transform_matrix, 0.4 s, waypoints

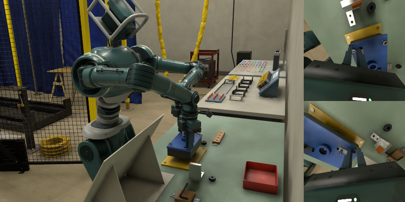R 425 -78 925, 0 0 -100, 73 -69 0, 15. L 339 74 924, 0 0 -100, 86 -51 0, 15. Base. Camera 755 -1127 1434, -41 87 -27, 91 42 -3
right matrix: 0.687 0.727 -0.002 0.425 0.727 -0.687 -0.001 -0.078 -0.002 0.000 -1.000 0.925; gripper: 0.015
left matrix: 0.505 0.863 0.000 0.339 0.863 -0.505 0.001 0.074 0.001 0.000 -1.000 0.924; gripper: 0.015
base: 0.000 0.000 0.000

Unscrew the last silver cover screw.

right matrix: 0.823 0.568 -0.001 0.425 0.568 -0.823 -0.001 -0.078 -0.002 0.000 -1.000 0.925
left matrix: 0.683 0.731 0.001 0.338 0.731 -0.683 0.000 0.074 0.001 0.001 -1.000 0.925
